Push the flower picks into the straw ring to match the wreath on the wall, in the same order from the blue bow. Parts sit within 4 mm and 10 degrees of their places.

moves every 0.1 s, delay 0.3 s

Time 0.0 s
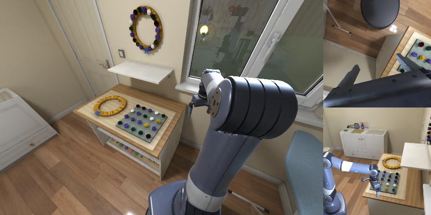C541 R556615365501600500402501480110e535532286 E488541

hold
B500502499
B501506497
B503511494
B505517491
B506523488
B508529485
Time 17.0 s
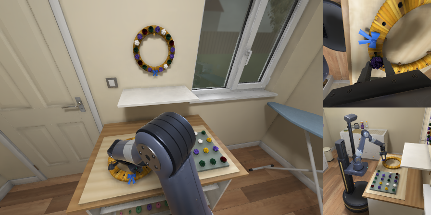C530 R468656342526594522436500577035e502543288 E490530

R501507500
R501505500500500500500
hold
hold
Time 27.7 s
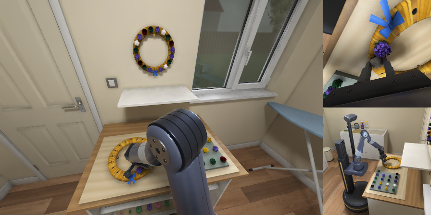C530 R477661349513594532407500538035e507542290 E490530

R501499499
hold
R501499500
R501498500
R501494500
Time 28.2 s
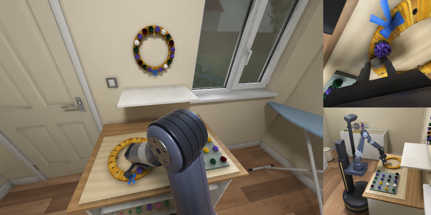C530 R477661349513594532407500538044e507542290 E490530

R502487500
R506476500500499500500
R513468501500498500500
R529474502500497500500
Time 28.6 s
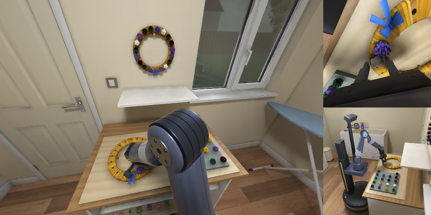C530 R477661349513594532407500538047e508541289 E490530

R544484502500496500507
R551493503500496500500
R554498503500496500500
R552500503500495500500
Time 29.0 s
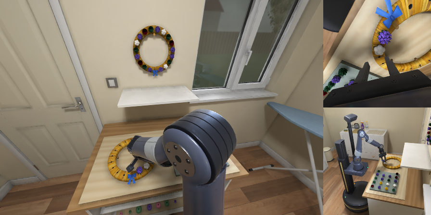C530 R483649349512594532406500535047e517537282 E490530

R552500503500495500500
R553500503500495500500
R553500503501496500500
R552500504501496499500
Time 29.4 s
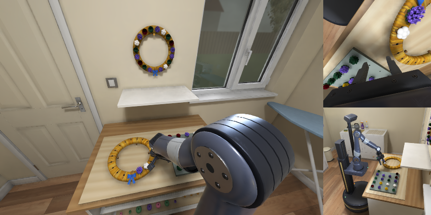C530 R505648350509594532404500529054e526535275 E490530

R553500504500496499500
R553500504500495499500
R553500504500495500500
R553502504500496500500
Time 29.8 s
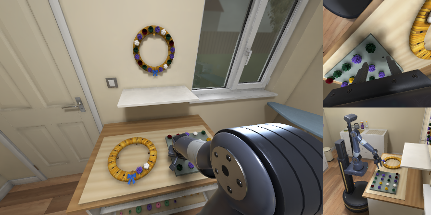C530 R528648352507594534402499522054e531534271 E490530

R550505504500496499500
R540511503500496499500
R529516502500497499500
R516516502
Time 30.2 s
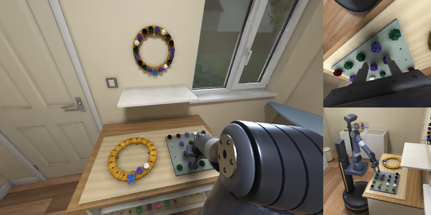C530 R551648353504594534401499515054e534535273 E490530

R506512501
R501506500500500500500
R500502499
hold
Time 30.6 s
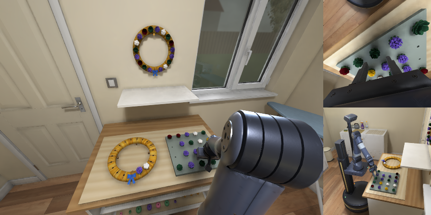C530 R564654354504594534401500511054e539536281 E490530

hold
hold
hold
hold
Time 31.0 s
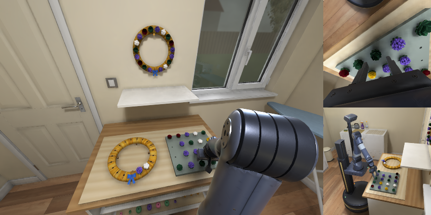C530 R564655353504594534401500511054e540536282 E490530

R501504501
R501509501
R501513501
R500515500500500500491
R500513500
R500510499
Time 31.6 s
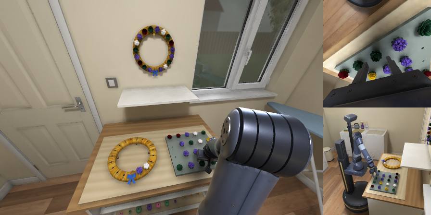C530 R564658354504594534401500511054e540537284 E490530

R500505499
hold
hold
R500500500500500500491
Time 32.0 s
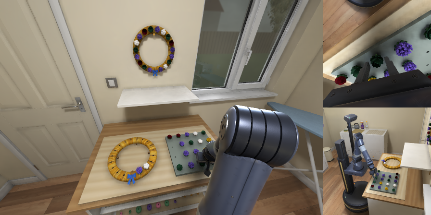C530 R564663354504594534401500511045e543538289 E490530

hold
hold
R500500499500500500491
hold
hold
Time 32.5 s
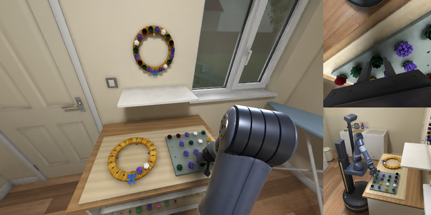C530 R564663354504594534401500511036e543539289 E490530

hold
R500500500500500500491
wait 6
R500494500
R500486500
R499474500
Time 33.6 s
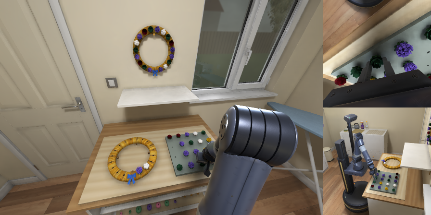C530 R564663354504594534401500511034e543539289 E490530

R497464500
R485460501
R471465501
R459478502
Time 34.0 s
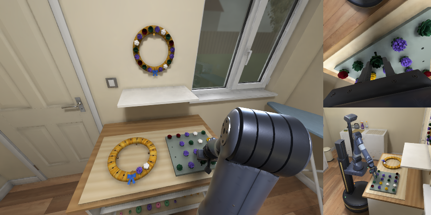C530 R564655354504594534401500511034e540537284 E490530

R452490503
R449497503
R448499502
R447501502
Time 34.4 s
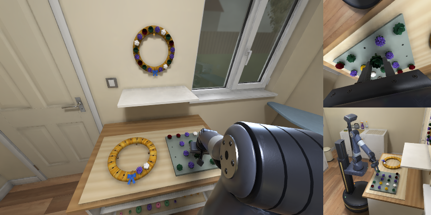C530 R550643355504594534401501511034e534534271 E490530

R446501502
R448501503
R448501503
R447501503
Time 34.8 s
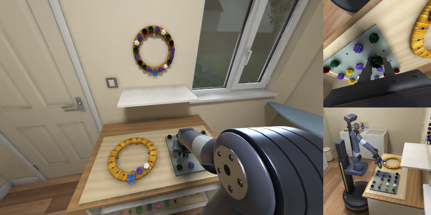C530 R527642356505594534401501511034e531534270 E490530

R448500503
R448502502
R451504502
R460510502
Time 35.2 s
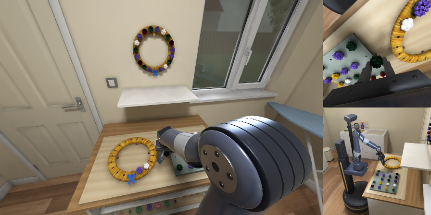C530 R505642358504594534401500511034e528535274 E490530

R471516502
R485516501
R495511500
R500505499
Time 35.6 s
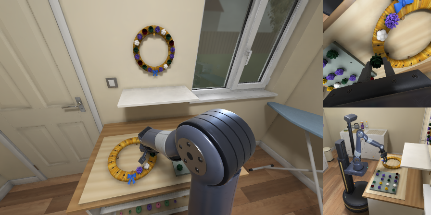C530 R485645359504594534401500511034e520537282 E490530

hold
R501500500
hold
hold
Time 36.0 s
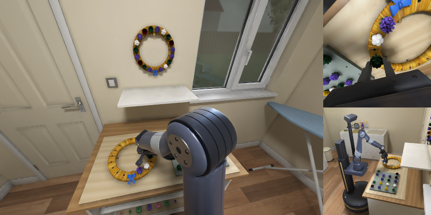C530 R483650359503594534401500511034e516538286 E490530

hold
hold
hold
hold
hold
hold
R501499500
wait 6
R502506500
R503512500
R502513500
R501512499
R501512499
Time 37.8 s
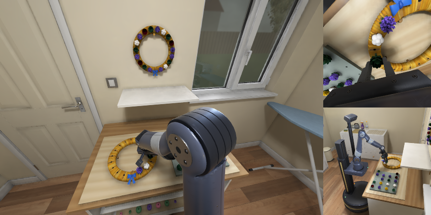C530 R483650359503594534401500511034e516538287 E490530

R501513500
R501514500
R501517499
R501518500
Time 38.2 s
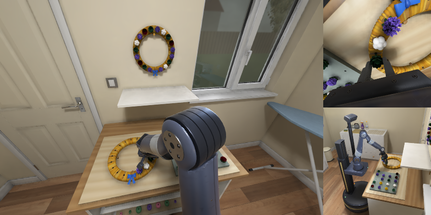C530 R483656359503594534401500511034e514540290 E490530

R501516500
hold
hold
R501504499
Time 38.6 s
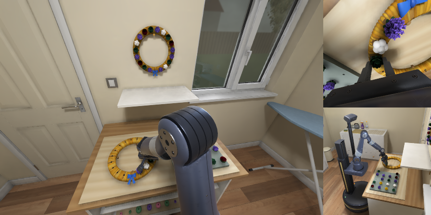C530 R483661359503594535401499511034e512541293 E490530

R501500499499500500512
R501499499
R501499500499500500500
R501499500
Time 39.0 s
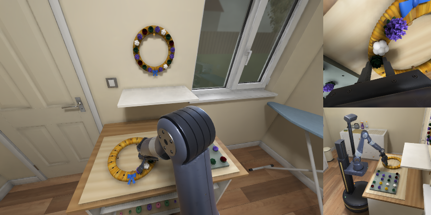C530 R483661359503594535401500511034e512541293 E490530

R501498500
R501494500
R501487500
R504477500500499500500
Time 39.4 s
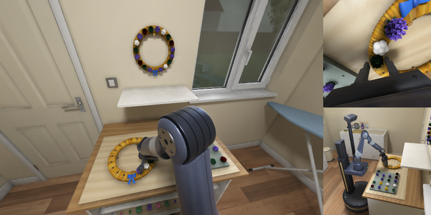C530 R483661359504594534401500511046e512541293 E490530

R510469501500498500508
R525473505500496500500
R540483509500495500500
R548492511500494500500
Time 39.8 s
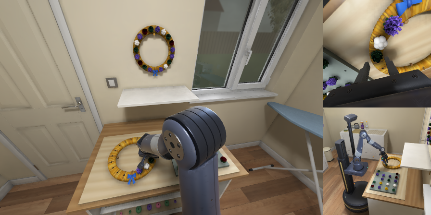C530 R484654359503594534400500510046e515540290 E490530

R550497510500494500500
R550500510500493500500
R549500510500493500500
R550500511501494499500
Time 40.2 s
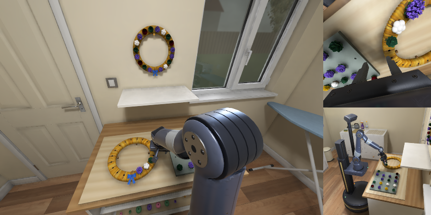C530 R499648362501594534400500503054e523537283 E490530

R549500511501494499500
R548502511500494500500
R546505510500494500500
R536512508500495499500
